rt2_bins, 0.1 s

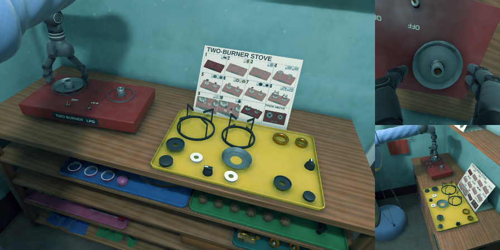R 805 258 121, -1 2 -100, -29 96 2, 141, tips 0 -82 177, 15 81 178, -15 81 178. Base. Camera 13 -562 677, 75 24 -61, 33 -94 5

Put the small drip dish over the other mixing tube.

0 127 117 134 128 128 128 55 128 128 128 128 127 128 128 128 128 128 128 128
